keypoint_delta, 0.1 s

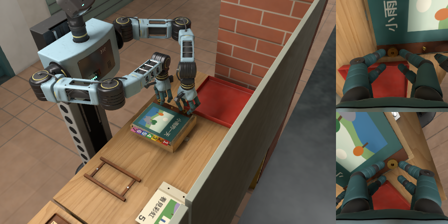R -65 953 1025, 0 100 0, -39 0 92, 27, tips 19 -22 131, 19 21 130, -19 20 131, -19 -21 130. L 46 953 955, -1 100 0, -79 0 61, 27, tips 18 22 131, 19 -21 131, -19 -21 130, -19 22 130. Base. Camera 1048, -3 71 70, 100 5 0

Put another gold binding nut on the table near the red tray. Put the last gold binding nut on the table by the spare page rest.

R501502489476499506526499493t500505499i500495500m500495500r500505500 L505502492527500506477499493t500495500i500505500m500505500r500495500 B500500500
